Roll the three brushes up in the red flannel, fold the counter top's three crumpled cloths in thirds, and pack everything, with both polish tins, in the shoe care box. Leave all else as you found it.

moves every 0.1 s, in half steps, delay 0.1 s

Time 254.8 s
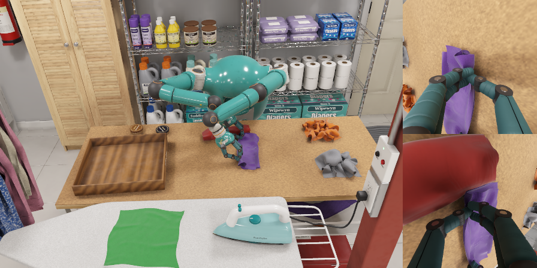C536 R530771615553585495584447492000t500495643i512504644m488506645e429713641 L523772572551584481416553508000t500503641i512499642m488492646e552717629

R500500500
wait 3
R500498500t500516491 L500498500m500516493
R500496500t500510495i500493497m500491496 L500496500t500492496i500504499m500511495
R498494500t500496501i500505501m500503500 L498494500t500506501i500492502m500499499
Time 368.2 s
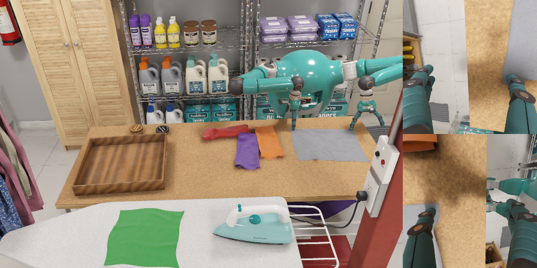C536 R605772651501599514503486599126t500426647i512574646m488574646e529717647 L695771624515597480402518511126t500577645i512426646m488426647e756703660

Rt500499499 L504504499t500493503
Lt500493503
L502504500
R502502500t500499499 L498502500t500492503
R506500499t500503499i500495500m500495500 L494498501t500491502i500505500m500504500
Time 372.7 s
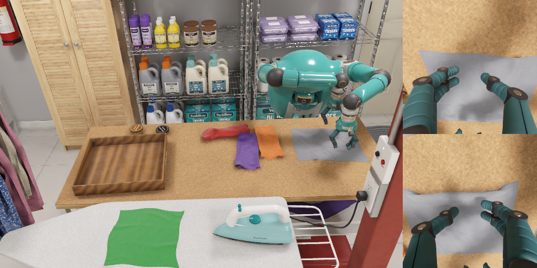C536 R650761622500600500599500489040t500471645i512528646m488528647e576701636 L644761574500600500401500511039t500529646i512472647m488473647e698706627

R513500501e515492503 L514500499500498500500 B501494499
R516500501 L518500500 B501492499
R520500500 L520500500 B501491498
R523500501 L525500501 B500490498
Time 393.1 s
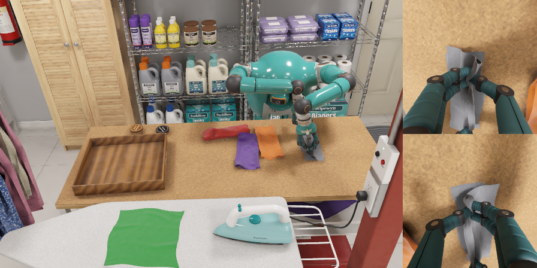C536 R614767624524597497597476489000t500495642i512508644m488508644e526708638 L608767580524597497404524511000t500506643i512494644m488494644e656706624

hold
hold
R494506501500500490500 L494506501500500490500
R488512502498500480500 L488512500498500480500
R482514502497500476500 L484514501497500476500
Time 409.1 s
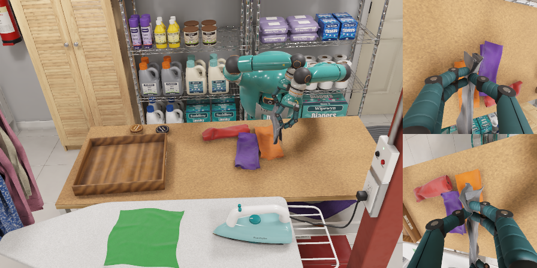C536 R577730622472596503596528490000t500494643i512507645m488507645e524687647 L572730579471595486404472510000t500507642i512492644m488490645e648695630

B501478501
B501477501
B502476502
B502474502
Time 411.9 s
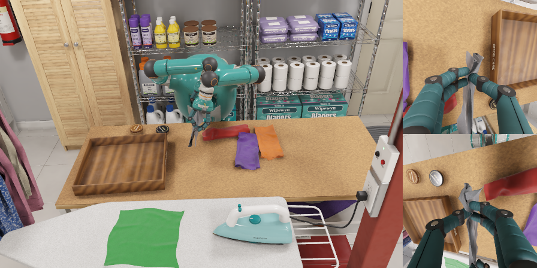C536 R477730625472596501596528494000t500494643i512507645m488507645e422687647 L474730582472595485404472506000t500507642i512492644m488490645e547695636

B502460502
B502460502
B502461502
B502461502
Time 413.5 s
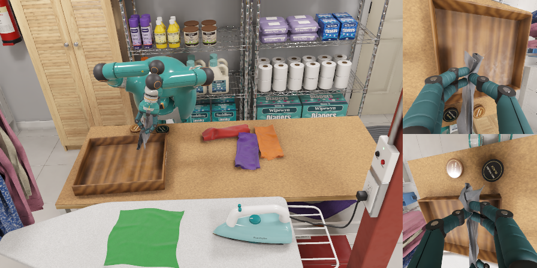C536 R417730625472596501596528496000t500494643i512507645m488507645e362687646 L415730581472595484404472503000t500507642i512492644m488490645e486695637

B501473501
B502475501
B502476501
B501477501
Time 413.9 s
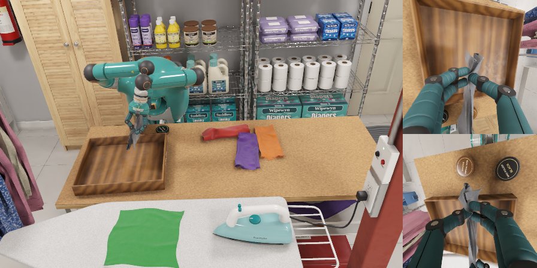C536 R406730624472596501596528497000t500494643i512507645m488507645e351687645 L404730581472595484404472503000t500507642i512492644m488490645e475695637

B501479501
B501481502
B501482502
B501483501
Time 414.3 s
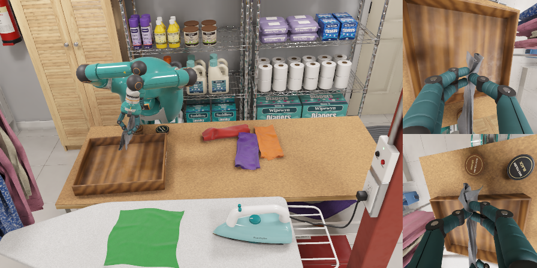C536 R397730624472596501596528497000t500494643i512507645m488507645e342687645 L395730581472595484404472502000t500507642i512492644m488490645e467695638

B501485500
B500487500
B500489501
B501490501
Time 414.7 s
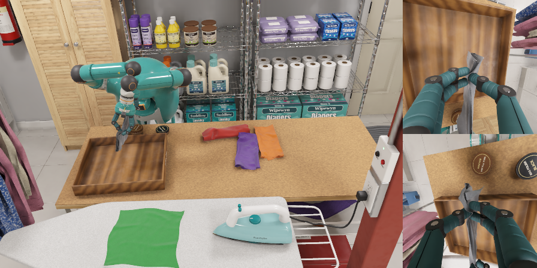C536 R392730624472596501596528497000t500494643i512507645m488507645e337687645 L390731581472595484404472502000t500507642i512492644m488490645e461695638

B501492501
B500493500
B500495500
R500500502 B500497500
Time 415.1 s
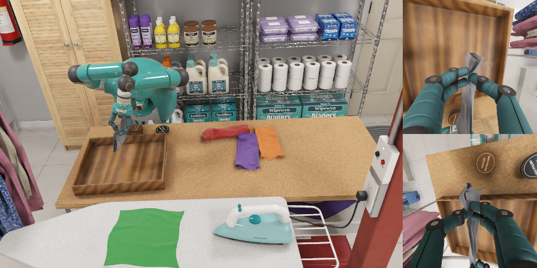C536 R389731624472596501596528497000t500494643i512507645m488507645e334687645 L388731581472595484404472502000t500507642i512492644m488490645e458695638

hold
hold
hold
hold
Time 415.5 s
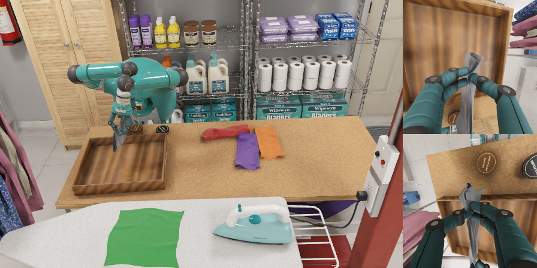C536 R389731624472596501596528497000t500494643i512507645m488507645e333687644 L387731581472595484404472502000t500507642i512492644m488490645e458695638

hold
R500500500 L500500500
hold
hold
hold
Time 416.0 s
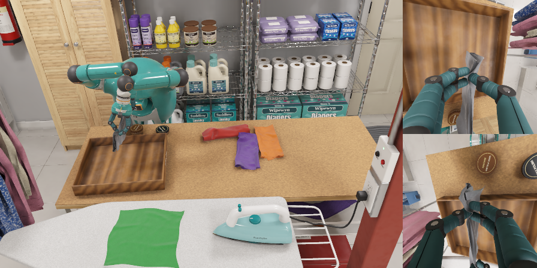C536 R389731624472596501596528497000t500494643i512507645m488507645e333687644 L387731581472595484404472502000t500507642i512492644m488490645e458695638

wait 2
B501499499
B508493493
B518485484
B526478477
B527477477
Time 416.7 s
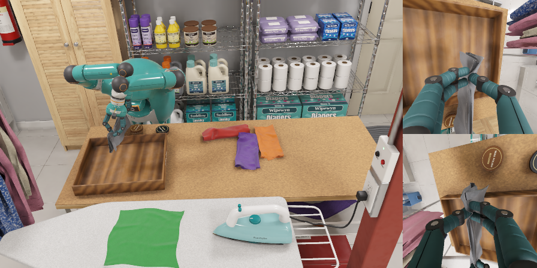C536 R378731618472596502596528493000t500494643i512507645m488507645e324687641 L375730575471595485404472506000t500507642i512492644m488490645e449695628

B522482482
B511491491
hold
hold
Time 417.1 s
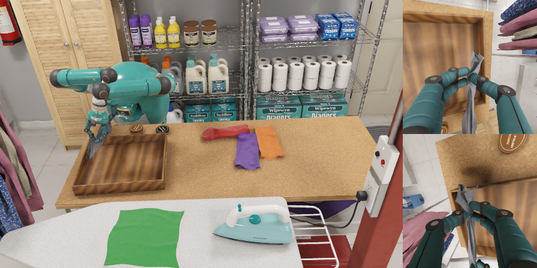C536 R369731613473596503596528490000t500494643i512507645m488507645e315687637 L365730570471595486404472509000t500507642i512492644m488490645e439695621

hold
hold
hold
hold
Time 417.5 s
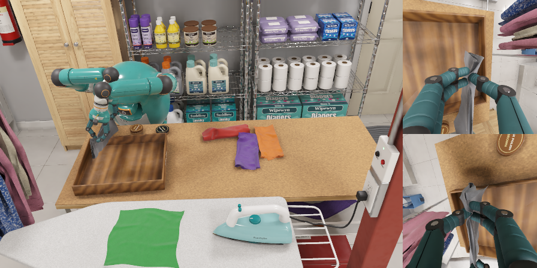C536 R369731613473596503596528490000t500494643i512507645m488507645e316687637 L365731570471595486404472509000t500507642i512492644m488490645e440695621

hold
R500500500
hold
hold
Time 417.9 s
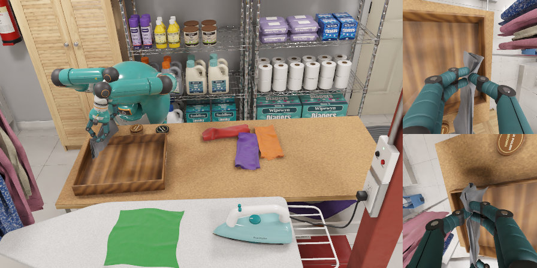C536 R369731613473596503596528490000t500494643i512507645m488507645e316687637 L365731570471595486404472509000t500507642i512492644m488490645e440695621

hold
hold
hold
L500500500
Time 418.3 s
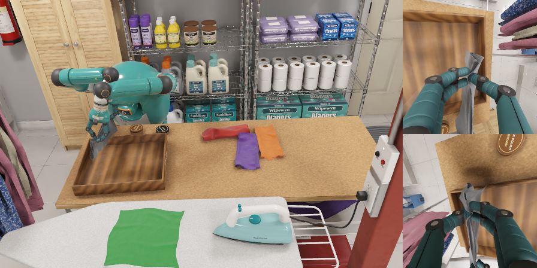C536 R369731613473596503596528490000t500494643i512507645m488507645e316687637 L365731570471595486404472509000t500507642i512492644m488490645e440695621

hold
hold
hold
hold
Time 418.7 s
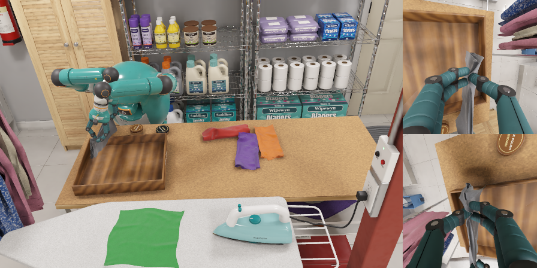C536 R369731613473596503596528490000t500494643i512507645m488507645e316687637 L365731570471595486404472509000t500507642i512492644m488490645e440695621

hold
hold
hold
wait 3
R474502485498496500500e480488510 L479502486500496500500
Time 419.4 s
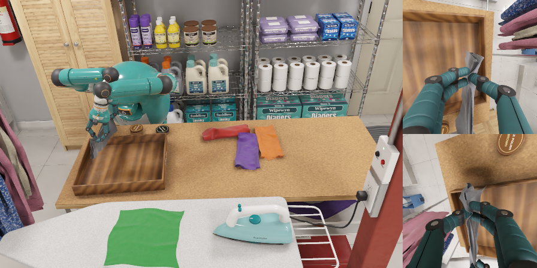C536 R369731613472596503596528490000t500494643i512507645m488507645e316687637 L365731570471595486404472509000t500507642i512492644m488490645e440695621

R449502470496492501500e460486513 L457502470500492500500
R438504466496490501500e455496507 L450504467500492500500
R442506469496490501500e456504505 L455504469500492502500
R452508473496490501500 L462508473500492502500
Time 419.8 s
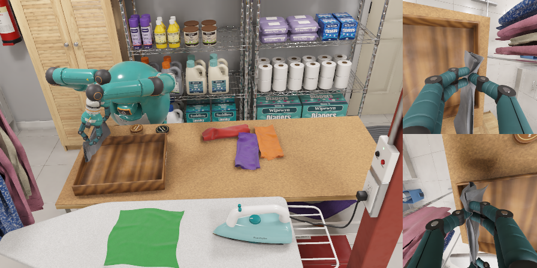C536 R356732605472596497596528497000t500494643i512507645m488507645e307686639 L354732562471595485404471503000t500507642i512492644m488490645e425697621

R459508478494490501500 L465508479500492502500
R466510485495490503500 L472510483500490500500
R476512491496490503500 L480514490500492500500
R485518495 L485518495498496502500
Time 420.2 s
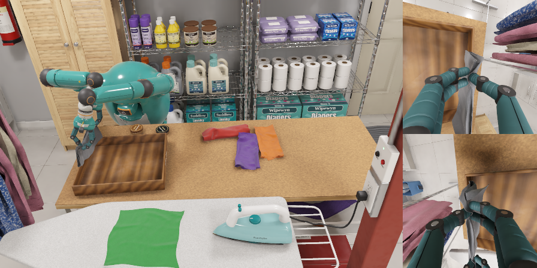C536 R350734602471595493596529502000t500494643i512507645m488507645e300688640 L349734560472595484404471497000t500507642i512492644m488491645e415700622

R489524498498498500500 L489524496
R489532498 L491532498
R490538500500500502500 L490538500
R492542500 L492542500500500502500
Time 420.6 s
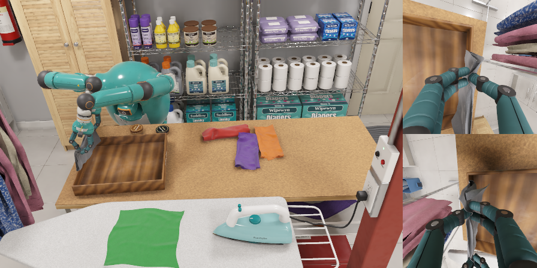C536 R347740602470595492595530503000t500494643i512507645m488507645e297691639 L347740559471594483405470497000t500507642i512492644m488491645e416703620

R496542501e493512495 L496542499
R498538500e495508497 L498540498
R498532500 L498532500
R498520500500500502500 L498520500
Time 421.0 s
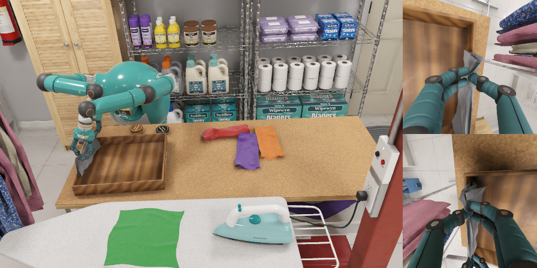C536 R347749601470595492595531503000t500494643i512507645m488507645e296693638 L346749559470594483405470497000t500507642i512492644m488491645e418706618

L498506500500500502500
R500500500
hold
R500500500 L500500500
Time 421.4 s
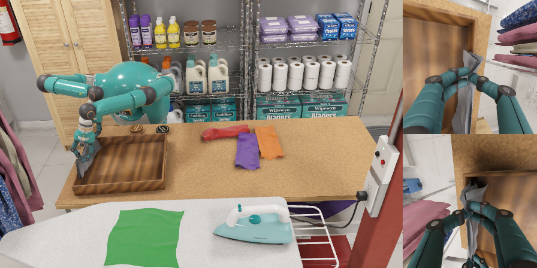C536 R346750601469595492595531503000t500494643i512507645m488507645e296694637 L346750559470594484405469497000t500507642i512492644m488491645e419707618

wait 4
R490504502 L490504502
R482506504 L482506504
R482508504 L482510504
R490510502 L490510502
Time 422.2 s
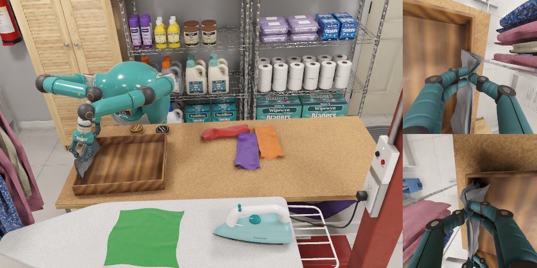C536 R344751602469595492595531503000t500494643i512507645m488507645e293694638 L343751560470594484405469497000t500507642i512492644m488491645e416708618

R502512502500500502500 L502512500
R511512502499500504500 L512512500499500504500
R518514500499500504500 L520514500499500506500
R525516501501500504500 L525514501499500506500
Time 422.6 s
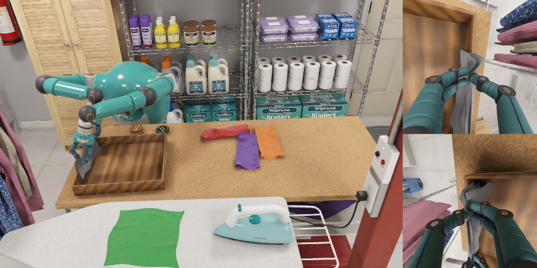C536 R346754602467594491594533503000t500494643i512507645m488507645e296695637 L345754560468593483406467497000t500507642i512492644m488491645e421709617

R531518500501500506500 L529516502499500506500
R533518501500500508500 L533520501500500508500
R535520501498500511500 L537522500502500508500
R537522500500500508500 L537522500502500508500
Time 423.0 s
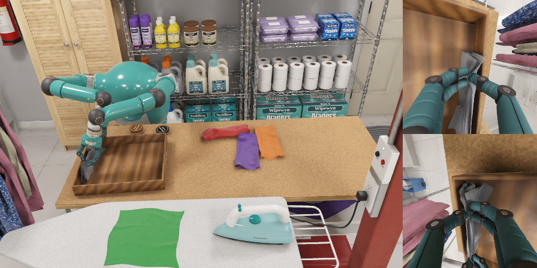C536 R352758602461592491592539503000t500494643i512507645m488507645e305697633 L352758560463591483408462497000t500507642i512492644m488491645e433711615

R537524500499500506500 L535526503500500508500
R535526501499500506500e547508490 L535528503500500508500
R533528501500500508500e547508492 L533528501500500508500m500514494
R531526502499500506500 L531528500501500506500
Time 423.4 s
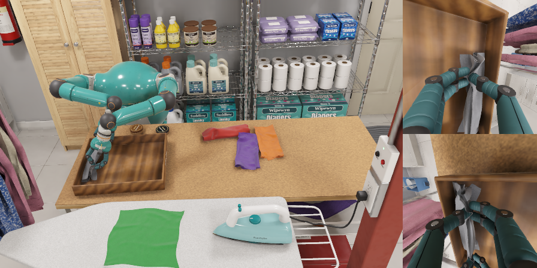C536 R360763603456589491590544503000t500494643i512506645m488507645e315699631 L359763561457589483410456497000t500507642i512492644m488491645e445714615

R527524501499500504500 L527524501501500506500
R523522501501500504500 L523522501
R521520502501500504500e532506497 L520520500499500504500t500485492
R519520502499500504500e531498502 L518520500499500504500
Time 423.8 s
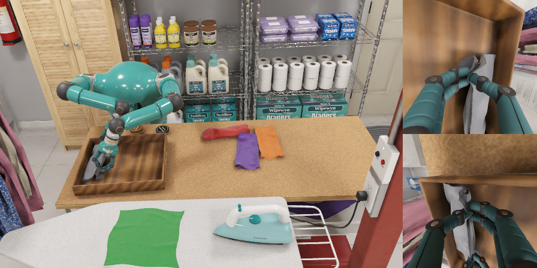C536 R366769603453588491588548503000t500494643i512506645m488507645e322702630 L365769561453587483412452497000t500507642i512492644m488491645e452717615

R516516501499500504500e533496503 L515516501499500506500
R513514501501500504500e523498503 L513514501
L506508501
R502502500 L502502500
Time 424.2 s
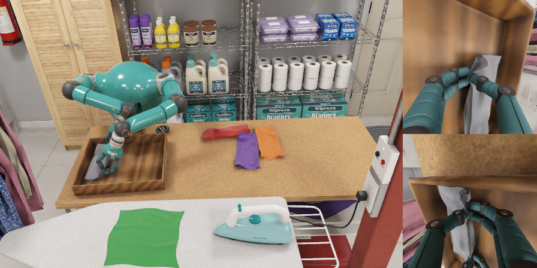C536 R368771603451587491587550503000t500494643i512506645m488507645e327701630 L367771561451586482413450497000t500507642i512492644m488491645e455719616

hold
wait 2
R500498500t500514493i500489495m500488495 L502498500t500487493i500511495m500512494
R500498500500500502500t500505497i500496498m500495498 Lt500496498i500503499m500504498
R502496500t500492502i500507501m500506501 L502496500t500507503i500494502m500495501
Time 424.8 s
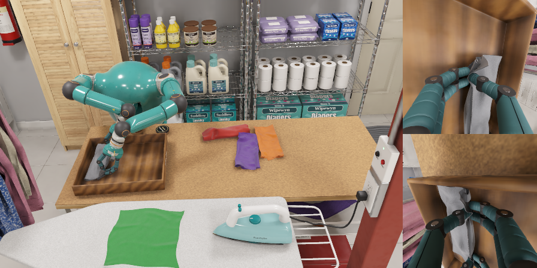C536 R368771603451587491587550503000t500494643i512507645m488507645e328701630 L367771561452586482413450497000t500507642i512492644m488491645e456719616

Rt500490503i500508502m500507502 Lt500511503i500491502m500492501
R502498500t500483503i500514502m500514501 L502498500t500515503i500487502m500488502
R502498500t500492502i500507502m500507501 L502498500t500508502i500493501m500493501
R504496501t500491500i500509500m500509500 L502496500t500507501i500493501m500493501
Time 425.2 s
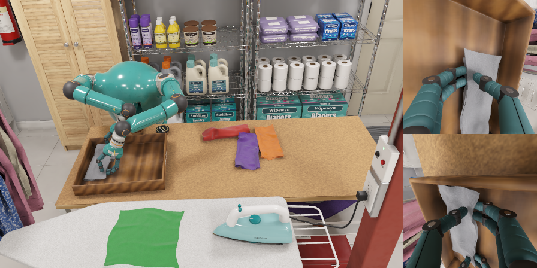C536 R368770603450586492586550503020t500481646i512517647m488517646e328701630 L368770561452586482413450497021t500520645i512481647m488482646e456719616

Rt500497500i500504500m500504500 L504496501i500496500m500495500
R502498500t500494500i500506500m500506500 Lt500505500i500495500m500494500
R502498500t500497500 L502498500t500503500i500497500m500497500
R502496500t500495500i500506500m500506500 L500498500t500505500i500495500m500495500
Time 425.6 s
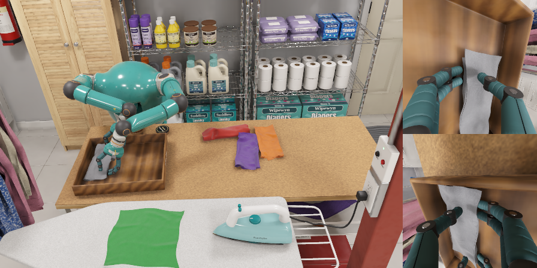C536 R369770603450586492586550503030t500476646i512523647m488523647e329701631 L368770561452586482413450497030t500525646i512477647m488477646e456719616

R504494499500500498500t500496500m500504500 L502496500m500495500
R508482498501500494500 L508482500501502496500m500496500
R514470497502500489500 L514468499502502489500m500498500
R512462498501502487500 L513460501503502487500
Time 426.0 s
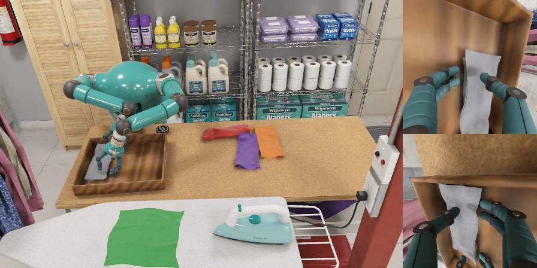C536 R371766603454588492588546503038t500472646i512527647m488527647e328700631 L370766561455587483412453497038t500528646i512473647m488473647e456716617

R510460498503502485500 L511462502503500485500
R506460499503500483500 L506460501503500483500
R504460499503500483500e475478507 L503460504505500483500e464462505
R502458502505502483500 L501458506505502483500e462462504
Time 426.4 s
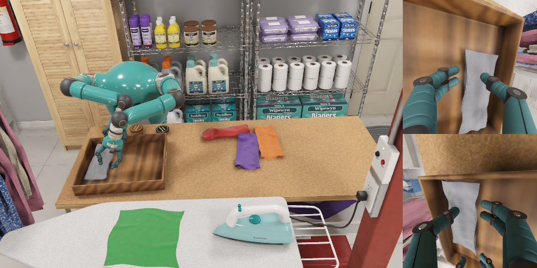C536 R373757602465593494593536504038t500472646i512527647m488527647e323696632 L372758561465593486407464496038t500528646i512473647m488473647e450709617

R501458504505502483500 L502456508504502481500
R501458506504500481500 L500456510504500481500
R502456508504500481500 L500456510502500481500
R500456508505502483500 L500456512504502481500
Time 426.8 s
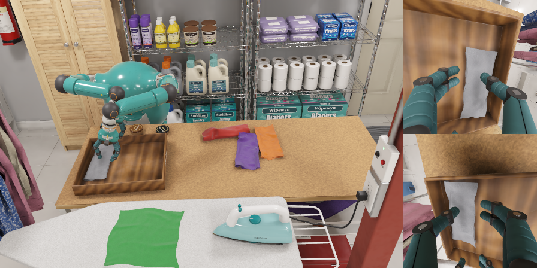C536 R374748604478598498598522504038t500472646i512527647m488527647e317693634 L373748563479597489403478496038t500528646i512473647m488473647e442703618

R500458508503502485500 L500458512505502483500
R499474506502500489500 L500474508
R500492502501500496500 L500490502
hold
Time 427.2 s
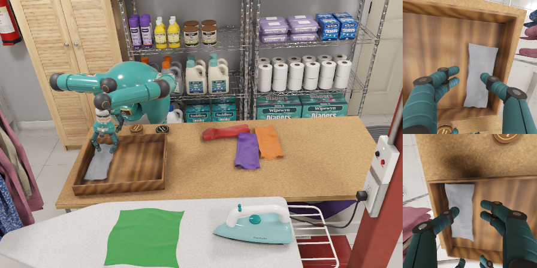C536 R374742605486599499599514504038t500472646i512527647m488527647e313691635 L373742565486599491401486497038t500528646i512473647m488473647e436699619

hold
hold
hold
B500501500
R500500500 B499503500
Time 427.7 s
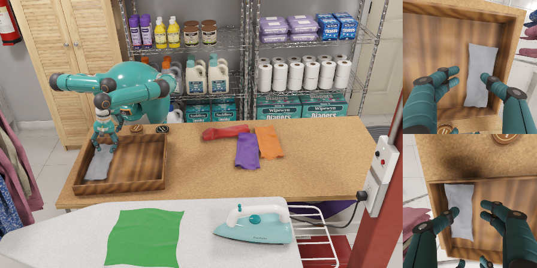C536 R374742605486599499599514503038t500472646i512527647m488527647e313691635 L373742565486599491401486497038t500528646i512473647m488473647e436699619

B499505500
B499507500
B499508500
B499510500
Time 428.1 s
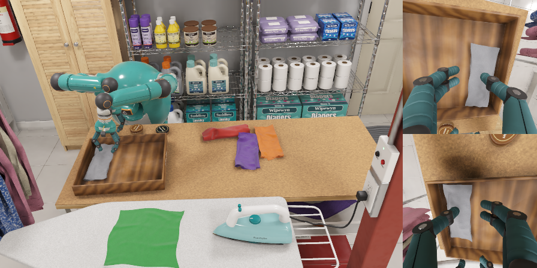C536 R377742605486599499599514503038t500472646i512527647m488527647e316691635 L376742565486599491401486497038t500528646i512473647m488473647e439699619

B499512500
B498515500
B497516501
B497518501
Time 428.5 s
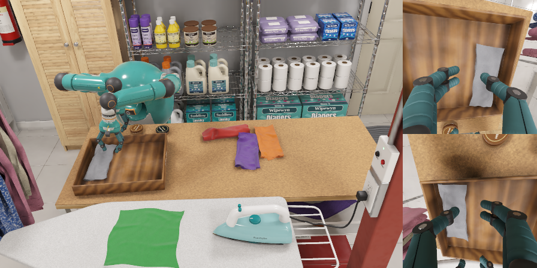C536 R383742605486599499599514504038t500472646i512527647m488527647e322691635 L382742565486599491401486497038t500528646i512473647m488473647e445699620

B498519500
B498521500
B497523500
B496525500
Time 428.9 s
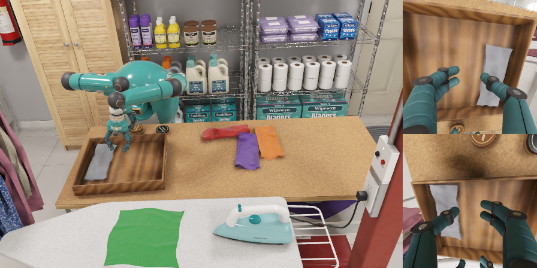C536 R392742605486599499599514504038t500472646i512527647m488527647e331691635 L391742565486599491401486497038t500528646i512473647m488473647e455699620

B496526500
B497527501
B497528501
B496530500
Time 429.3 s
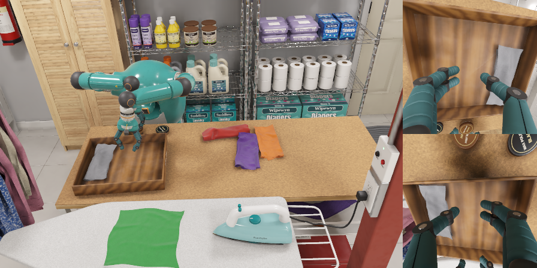C536 R403742606486599499599514504038t500472646i512527647m488527647e343691636 L402742566486599491401486497038t500528646i512473647m488473647e467699620

B495532500
B495533501
B496533501
B496534500
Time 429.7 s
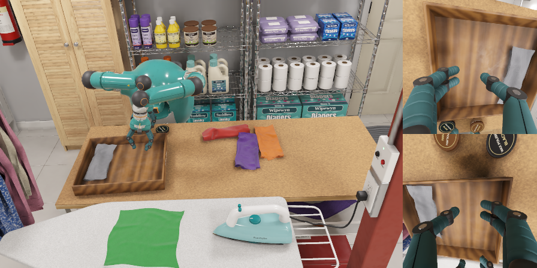C536 R417742607486599499599514504038t500472646i512527647m488527647e358691636 L417742567486599491401485496038t500528646i512473647m488473647e481699621

B495536500
B495537501
B495537501
B495538500
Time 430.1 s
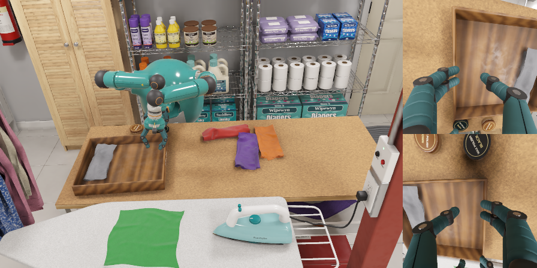C536 R433742607486599499599514504038t500472646i512527647m488527647e374691637 L433742567486599491401485496038t500528646i512473647m488473647e498699622

B495539500
B495539501
B495540501
B494540501
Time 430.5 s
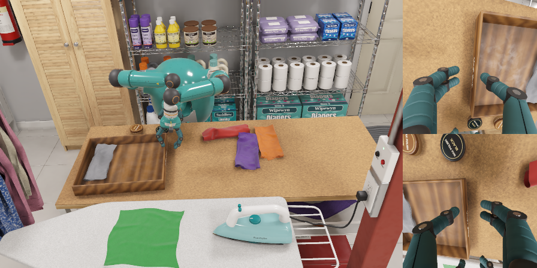C536 R451742608486599499599514504038t500472646i512527647m488527647e392691637 L450742568486599491401485496038t500528646i512473647m488473647e515699622

B494540500
B495540500
B495541500
B495541501
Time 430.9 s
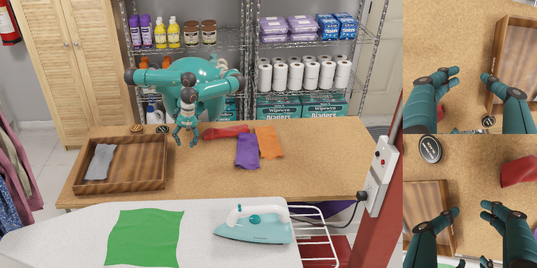C536 R471742608486599499599514504038t500472646i512527647m488527647e410691638 L470742568486599491401486496038t500528646i512473647m488473647e533699623

B495541501
B494540501
B494539500
B495539500
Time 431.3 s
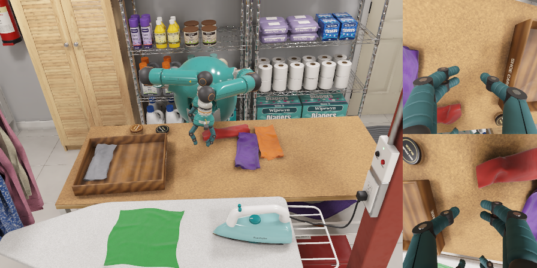C536 R487742609486599499599514505038t500472646i512527647m488527647e428691638 L486742569486599491401485496038t500528646i512473647m488473647e551699624

B495539501
B495539501
B495538501
B495537500
